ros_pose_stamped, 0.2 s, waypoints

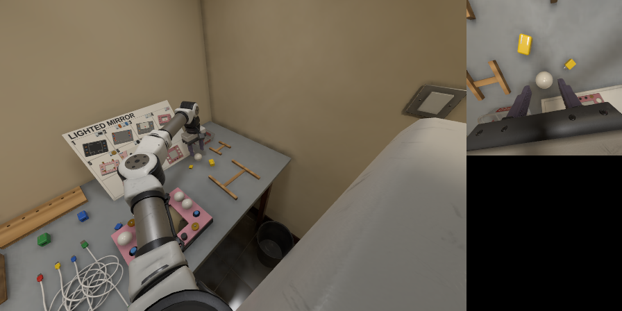R 855 -300 62, 1 0 -100, -20 98 0, 54. Base. Head -38 40. Camera 237 -52 575, 60 -47 -65, -62 -79 0
pose: {position: {x: 0.8552, y: -0.3004, z: 0.0617}, orientation: {x: -0.103, y: 0.995, z: 0.000, w: 0.004}}
gripper: {position: 0.0536}
base: {forward: 0.0000, left: 0.0000, turn_left: 0.000}
head: {pan: -0.665, tilt: 0.706}

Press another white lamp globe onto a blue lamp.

pose: {position: {x: 0.8552, y: -0.3010, z: 0.0516}, orientation: {x: -0.101, y: 0.995, z: 0.000, w: 0.005}}
base: {forward: 0.0000, left: 0.0003, turn_left: 0.000}
